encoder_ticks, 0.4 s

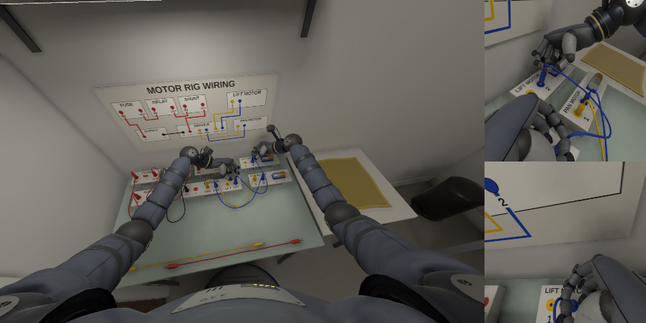R joints 35 13 -24 66 54 -61 33, 635 -72 74, -21 72 -66, 95 -3 -32, 0, tips 17 40 107, 20 51 108, 6 45 63, -10 43 56, -22 42 50. L joints 30 13 -28 71 73 -74 -1, 511 8 76, -55 -54 -64, -78 60 16, 0, tips 17 -40 107, 19 -52 108, 7 -45 62, -10 -43 56, -22 -42 51. Torso joints 751. Base. Camera 125 -3 677, 63 -2 -78, -4 -100 0
2449,2201,1776,2794,2660,1348,2424,0,17,40,107,20,51,108,6,45,63,-10,43,56,-22,42,50,2394,2195,1730,2861,2883,1205,2039,0,17,-40,107,19,-52,108,7,-45,62,-10,-43,56,-22,-42,51,751,0,0,2048

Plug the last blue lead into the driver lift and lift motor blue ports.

2452,2197,1776,2779,2661,1354,2415,0,20,57,96,23,37,98,6,45,63,-11,44,55,-22,42,51,2395,2193,1730,2850,2884,1207,2032,1,20,-56,96,22,-37,97,7,-45,62,-11,-43,56,-22,-42,50,751,0,0,2048
